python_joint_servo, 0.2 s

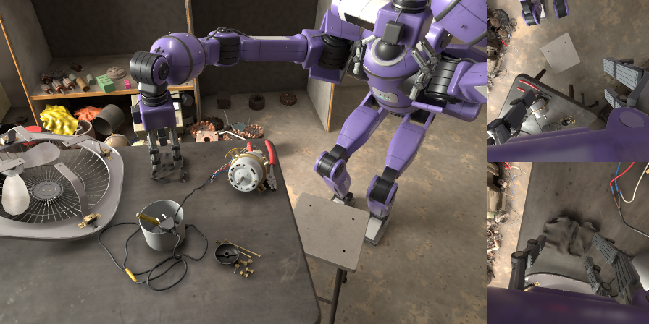R joints 132 71 -66 57 88 -105 52, 792 -342 780, 0 0 -100, 58 81 0, 86. L joints 168 71 -68 106 -48 116 -97, 479 92 1006, 0 0 -100, 0 100 0, 128. Torso joints 106. Camera 1259 302 1433, -58 -46 -67, -62 78 0
right.servo_j([2.300, 1.237, -1.144, 0.989, 1.544, -1.829, 0.904])
right.gripper.move(0.086)
left.servo_j([2.926, 1.242, -1.190, 1.843, -0.838, 2.016, -1.692])
left.gripper.move(0.128)
torso.move(0.106)

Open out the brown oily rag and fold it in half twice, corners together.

right.servo_j([2.304, 1.236, -1.143, 0.986, 1.543, -1.833, 0.902])
right.gripper.move(0.115)
